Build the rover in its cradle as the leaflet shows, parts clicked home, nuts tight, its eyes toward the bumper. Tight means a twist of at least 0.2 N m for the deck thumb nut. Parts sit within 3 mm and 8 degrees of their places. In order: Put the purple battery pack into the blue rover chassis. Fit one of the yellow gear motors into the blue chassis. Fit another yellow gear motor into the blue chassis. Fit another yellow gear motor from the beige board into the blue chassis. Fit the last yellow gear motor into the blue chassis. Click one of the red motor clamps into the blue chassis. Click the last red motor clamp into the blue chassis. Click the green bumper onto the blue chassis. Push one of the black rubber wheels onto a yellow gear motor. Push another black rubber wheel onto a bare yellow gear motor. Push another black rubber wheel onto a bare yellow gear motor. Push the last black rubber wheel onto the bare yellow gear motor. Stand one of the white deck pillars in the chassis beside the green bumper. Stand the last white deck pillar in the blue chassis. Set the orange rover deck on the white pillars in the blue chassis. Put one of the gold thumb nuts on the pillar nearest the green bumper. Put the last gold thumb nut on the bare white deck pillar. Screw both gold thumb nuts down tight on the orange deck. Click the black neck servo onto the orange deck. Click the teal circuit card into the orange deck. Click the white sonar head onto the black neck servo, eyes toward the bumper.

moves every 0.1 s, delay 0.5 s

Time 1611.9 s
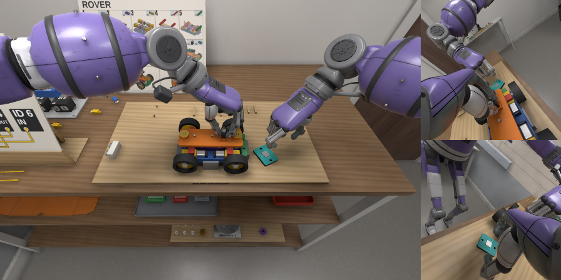C550 R547600327500600499411500454031t516515608i516579608m506543574r490540566e604541281 L511588329505600498400505498009t515465625i525441626m506440625r490457556e422534294 E500550

L500487500m500499500r500502507
R500500500 L498478500500502500500t500501500r500501506
L489477500499508502500m500501500r500500504e498488499
L480482501497514504500r500500503
L474486502496517505500
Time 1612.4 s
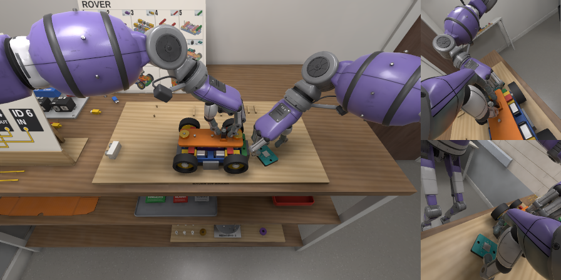C551 R541607327500600499411499454031t516515608i516579608m506543574r490540566e601544283 L511588329505600498400505498017t515468625i525437626m506436625r490458558e422534294 E500550

L473489501495518505500
L472492501496519506500
L472495501496519506500
L473499501496519506500
L473503501495519505500e509497503
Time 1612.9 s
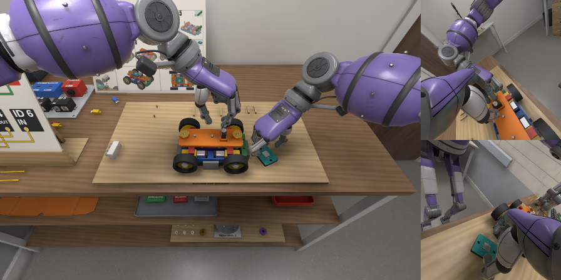C550 R541607327500600500411499454031t516515608i516579608m506543574r490540566e601544283 L504578329500600495401501514020t515471625i524436626m506436625r490460566e422530294 E500550

L472506501496518506500
L472507501496518506500
L472508500496519506500
L471509500496519506500
L472508500496518506500
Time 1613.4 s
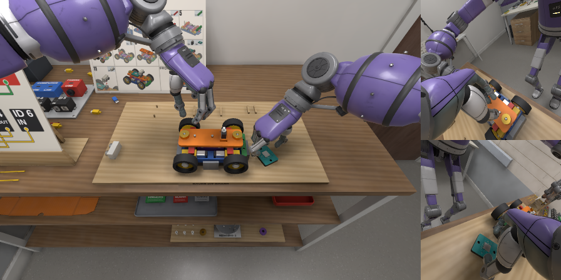C551 R541607327500600500411500454031t516515608i516579608m506543574r490540566e601544283 L489576329488599490412494547019t515471625i524436626m506436625r490459566e426529295 E500550

L473508501496518506500
L472508501496519506500e508497503
L472508500496519506500e507492503
L472507500496519506500e506486501
L472508500496518506500e505486500
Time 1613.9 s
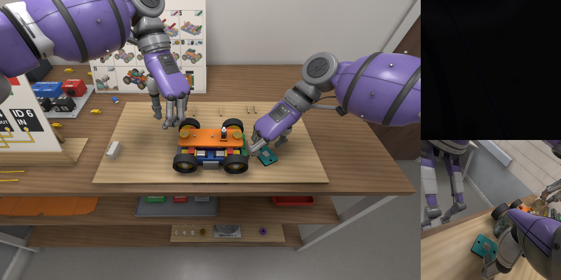C551 R541607327500600500411500454031t516515608i516579608m506543574r490540566e601544283 L474580329476596489432491573019t515471625i524436626m506436625r490459566e429530297 E500550

L472508500496518505500e504487500
L472509500496518505500e503490500
L473509500496518506500e502495500
L473511500496519506500e498501499
L473511500496519505500e496501499
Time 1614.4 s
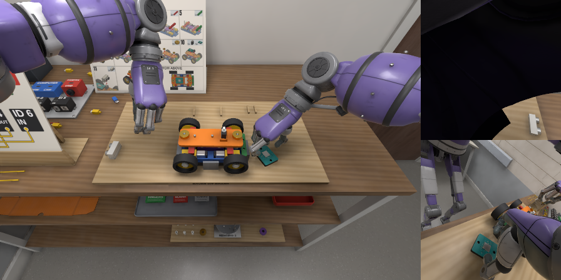C550 R541607327500600500411500454031t516515608i516579608m506543574r490540566e601544283 L458584329463593493462492592019t515471625i524436626m506436625r490459566e432526298 E500550

L474511500497517505500
L480513500498513504500
L487515499498509503500
L494511500
L498504500
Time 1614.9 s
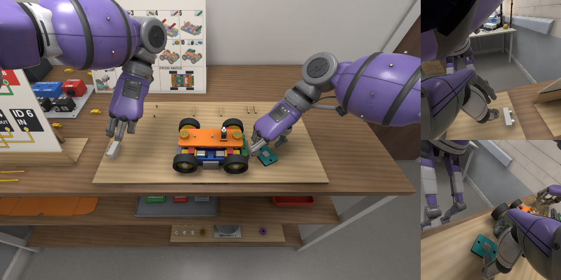C551 R541607327500600499411499454031t516515608i516579608m506543574r490540566e601544283 L444589329454589500494497600019t515471625i524436626m506436625r490459566e432524297 E500550

hold
hold
R500508500
R500515500t500502499i500498499
R500518500t500505499i500496499
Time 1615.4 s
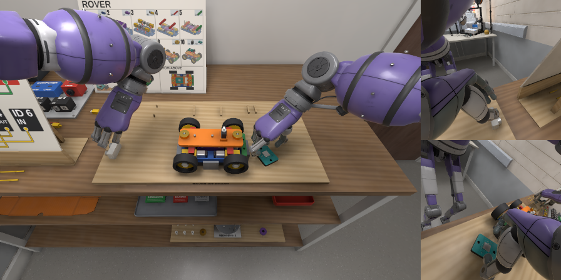C551 R541607327500600500411499454031t516515608i516579608m506543574r490540566e601544283 L437594330450587504509500600019t515471625i524436626m506436625r490459566e431526297 E500550

R500514500
R500509500t501505499i501495500
Rt500499500i501495500
Rt501505499i501494498m500500499r500500499
Rt501512497i502488495m500500497r500500497
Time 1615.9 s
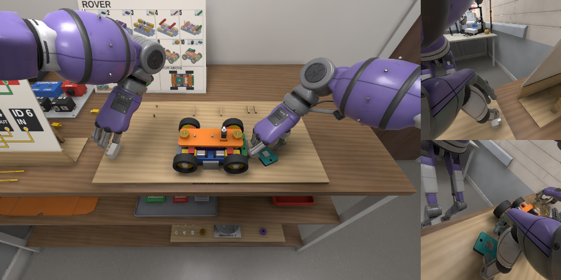C551 R541611327500600499411499454028t516517607i516577608m506543574r490540566e600547283 L437594329450587504509500600019t515471625i524436626m506436625r490459566e431526297 E500550

Rt501519495i502485493
Rt501518495i502485494m500500497r500500497
Rt502519495i503484494m500500497r500500497
Rm500500497 Lt500504501i500494501m500503498
Rm500500497r500500497 Lt500517502i498480502m499515486
Lt500531501i495467501m499519468
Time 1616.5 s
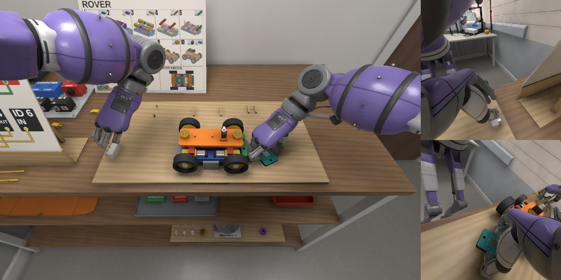C550 R541613327500600500411500454024t516519606i517573607m506544572r490540564e600548283 L437594329450587504509500600019t515471625i524436626m506436625r490459566e431526297 E500550

Rt501518494m500500497r500501497 Lt500536498i495467498m499516458
Lt500527496i494477495m501506465
Rm500500497r500501498 Li495490497m501500482
Lm501500493
Rm500501498r500501498 Lm500500497
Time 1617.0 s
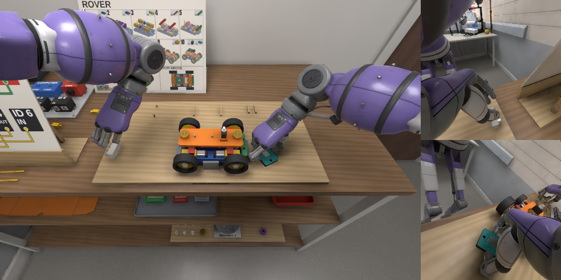C550 R541613327500600500411500454024t517520607i517573607m506544568r490540560e600548283 L437594329450587504509500600030t515480626i523424628m506446617r490459566e431526297 E500550

hold
hold
hold
R500499500500501500500 Lt500497501i500502501
R499488500500503500500 Lt500489502i500511502
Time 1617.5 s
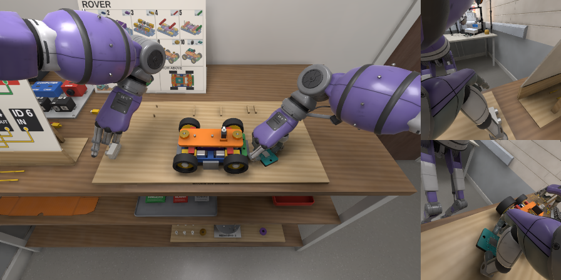C550 R541613327500600500411500454024t517520607i517574607m506544565r490542557e600548283 L437594329450587504509500600071t515512623i515396624m506456576r490459566e431526297 E500550

R498475500501506500500 Lt500484502i500516502
R496466501501512500500e512482494 Lt500486501i500514501
R495466500500517500500e514482491 L500500500t500490500i500510500
R495466500499519500500e514482490 Lt500491499i500507499
R494465500500519500500e513483490 Lt500495500i500506500
R494466500500519500500e512483490 Lt500500499i500499500
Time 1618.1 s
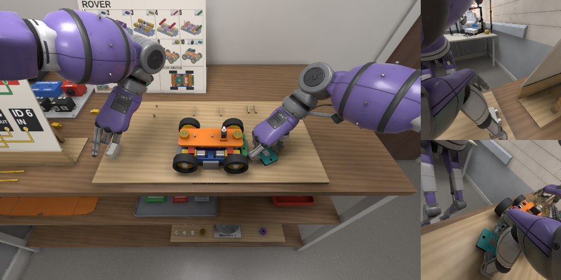C551 R541608327500600500409500458024t517520607i517574608m506545563r490542556e601546282 L437594329450587504509500600057t515503625i515405626m506457574r490459566e431526297 E500550

R494465501500519501500e511484490 Lt500499500i500502500
R495466501500519501500e508484493 Lt501487499i501514499m500500498r500500498
R494464501500519501500e508483492 Lt500498500i500501500m501500500r500501500
R494466499499519500500e506483493 Li500498500m500500501r500500501
R494465500500519500500e504481494 Lt499505500i499493500r500500501
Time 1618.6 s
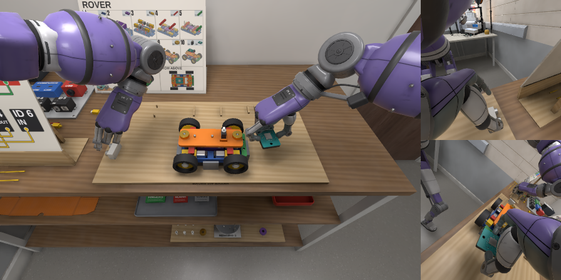C551 R538591327501600500401501490024t517520607i517574608m506545563r490542556e608536277 L437594330450587504509500600039t515491625i515417626m506457574r490459566e431526297 E500550

R494466501500520500500
R494467501500519501500
R492471500500519500500
R489474500500519500500
R484483500500519500500
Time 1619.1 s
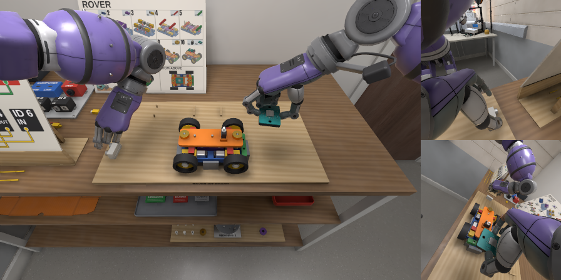C551 R535573328500600500403500524024t517520607i517574608m506545563r490542556e612528274 L437595330450587504509500600036t515489624i515418625m506457574r490460566e431526297 E500550

R480492501500519500500
R476502501500519500500e485487513
R472509501500519500500
R470513501500520500500
R469515502500520501500
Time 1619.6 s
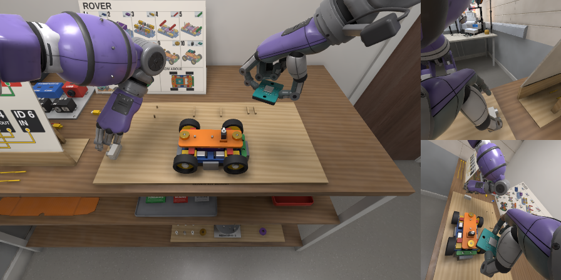C550 R530559328500600500417500556024t517520607i517574608m506545563r490542556e611520274 L437595330450587504509500600037t515489624i515418625m506457575r490460566e431527297 E500550

R472518502500519501500
R475521501500519500500
R478524500501519500500
R481527500501519500500
R484530501500519500500e471509518
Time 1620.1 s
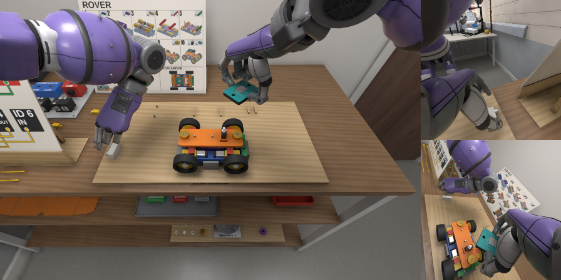C550 R515563328500600500442500581024t517520607i517574608m506545563r490542556e601515283 L437594330450587504509500600037t515489624i515418625m506457575r490460566e431526297 E500550

R486531501500519500500t503518494m500501499r500501500e471511516 Le500500500
R487532501500520500500e470515515
R488532500500519500500e472517513
R491530500500514500500e475518510
R494524500501508500500e484514506
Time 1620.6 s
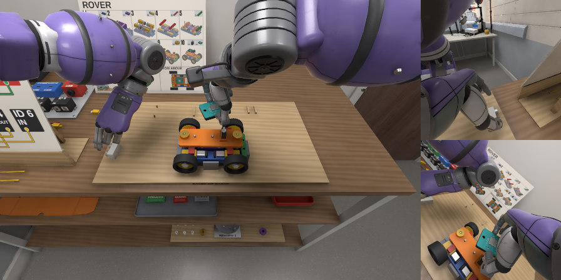C550 R505574329500600500469500595024t517520607i517574608m506545563r490542556e589518291 L437594330450587504509500600037t515489624i515418625m506457575r490460566e431526297 E500550

R498515500501504500500
hold
hold
hold
R501501500499499501500
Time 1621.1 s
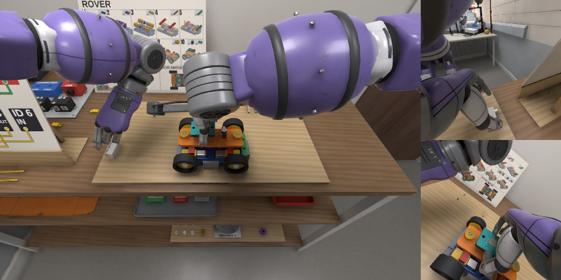C551 R499591329500600500500500600024t518520607i517573607m506546563r490543556e573526298 L437594329450587504509500600037t515489624i515418625m506457575r490460566e431525297 E500550

R502501500499498502500
R503502500499498502500
R501503500
R500504500t500518494
R500505500
R500506500
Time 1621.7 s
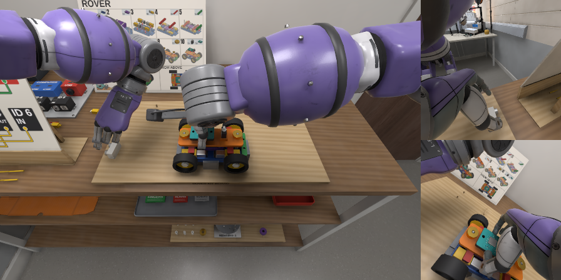C551 R499592329499600500500500600024t518520607i517573607m506546563r490543556e573527298 L437594329450587504509500600037t515489624i515418625m506457575r490460566e431525297 E500550

R500507500
R500508500
R500510500
R500510500499500500500
R500509500
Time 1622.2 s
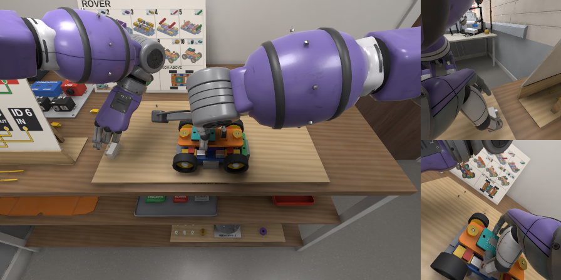C550 R499594329498600500499500600024t518520607i517574607m506546563r490543556e574528298 L437594329450587504509500600037t515489624i515418625m506457575r490460566e431525297 E500550

R501508500
hold
R501505500
R501503500
R501501500
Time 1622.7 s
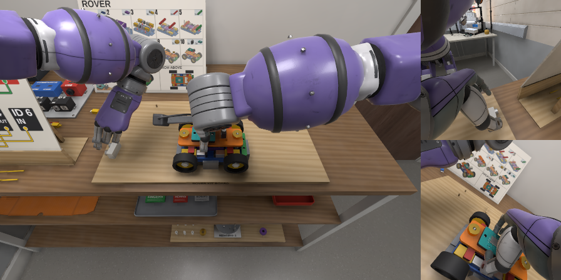C550 R499595329497600500499500600024t517520605i517573606m506546563r490543556e574529299 L437594329450587504509500600037t515489624i515418625m506457575r490460566e431525297 E500550

R500500500
R500500500
hold
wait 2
R501502500
R501504500
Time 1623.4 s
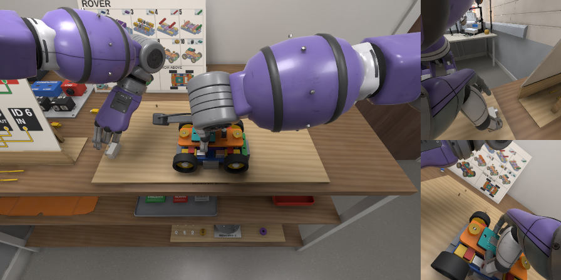C550 R499595329498600499499501600024t517521606i517573607m506546563r490543556e574529298 L437593329450587504509500600037t515489624i515418625m506457575r490460566e431525297 E500550

R501507500
R501509500
R501511500
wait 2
R501508500
R501505500
R501503500
R501501500e498495500
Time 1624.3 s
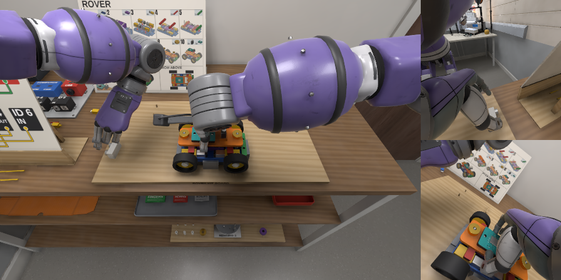C550 R499596330497600500499500600023t517521605i517573606m506546563r490543556e574530299 L437593330450587504509500600037t515489624i515418625m506457575r490460566e431526297 E500550

Re498495500
R500501500
hold
hold
Rt500513497i501487496
R500500500t500504499i500495499
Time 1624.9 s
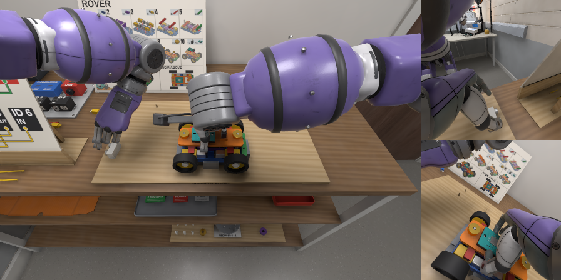C551 R499596329498600499499501600023t517521606i518573607m506546563r490543556e574529298 L437594330450587504509500600037t515489624i515418625m506457575r490460566e431526297 E500550

Rt500499500i500500501
R500500500t500499500i500501500
R500500500t499498500i500501500
R500500500t498498500i500502499
R500499500t498496501i500503501
R500496500t500496501i500503501
R500486500t501498501m500500501r500499501
R499477500501501499500i499501500m500499505r500498505
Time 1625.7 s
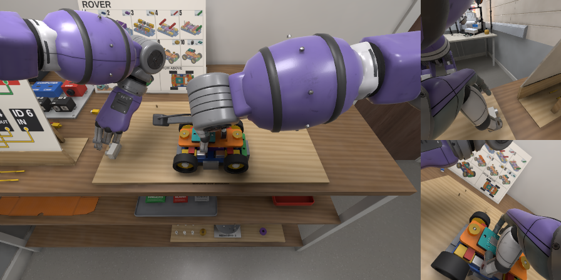C550 R499596329498600499499501600026t517519606i517575607m506546563r490543556e574529298 L437594330450587504509500600037t515489624i515418625m506457575r490460566e431526297 E500550

R499467500i499500500m500499506r500497506
R498463500500501498500t499500500m500500506r500498507
R499468500m500500506r500499505
R499477500500501499500m500499505r500500504e498483499
R500489500m500499504e499489499
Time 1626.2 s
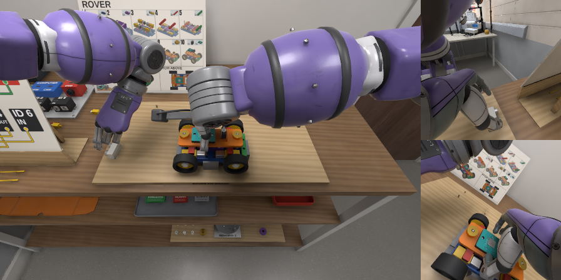C551 R499591329498600500500500600032t516515607i517579608m506545564r490542557e574526298 L437594330450587504509500600037t515489624i515418625m506457575r490460566e431526297 E500550

R500496500e499496499
Rr500500501
R500500500
Ri500501501
Rt501498504i499503506
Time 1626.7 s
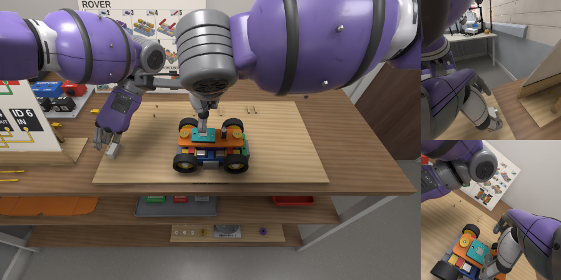C551 R499577329500600500501500600031t516515607i516578608m506544573r490540565e573518297 L437594330450587504509500600037t515489624i515418625m506457575r490460566e431526297 E500550

Rt502491512i498511514
Rt501482516i499520515
Rt498477511i501522509
Rt499483504
Rt499490500
Ri500501500
